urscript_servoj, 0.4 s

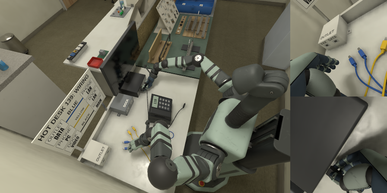R joints 103 28 51 62 12 -46 76, 645 -87 52, 16 98 -11, 6 -12 -99, 4, tips 16 41 102, 18 59 107, 2 57 108, -8 28 56. L joints 152 34 34 136 71 3 44, 416 292 92, 4 -5 -100, -64 -77 2, 81, tips 13 11 103, 18 -89 104, 3 -89 106, -11 -90 102. Torso joints 554. Base. Camera 195 397 942, 37 -40 -84, -83 -55 -10
servoj([1.7919, 0.4843, 0.8935, 1.0832, 0.2159, -0.8098, 1.3209]) # right
rq_move(241) # right
set_thumb([0.016, 0.041, 0.102]) # right
set_index([0.018, 0.059, 0.107]) # right
set_middle([0.002, 0.057, 0.108]) # right
set_ring([-0.008, 0.028, 0.056]) # right
servoj([2.6578, 0.5856, 0.5932, 2.3714, 1.2420, 0.0458, 0.7618]) # left
rq_move(0) # left
set_thumb([0.013, 0.011, 0.103]) # left
set_index([0.018, -0.089, 0.104]) # left
set_middle([0.003, -0.089, 0.106]) # left
set_ring([-0.011, -0.090, 0.102]) # left
set_torso([0.554])
set_base([0.000, 0.000, 0.0000])

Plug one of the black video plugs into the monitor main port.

servoj([1.7928, 0.5354, 0.9294, 1.2010, 0.2082, -0.6320, 1.3604]) # right
rq_move(255) # right
set_thumb([0.013, 0.051, 0.096]) # right
set_index([0.019, 0.049, 0.106]) # right
set_middle([0.003, 0.046, 0.104]) # right
set_ring([-0.008, 0.027, 0.056]) # right
servoj([2.6560, 0.5871, 0.5917, 2.3694, 1.2408, 0.0478, 0.7593]) # left
set_thumb([0.013, 0.010, 0.103]) # left
set_index([0.018, -0.089, 0.105]) # left
set_middle([0.003, -0.089, 0.105]) # left
set_ring([-0.011, -0.089, 0.103]) # left
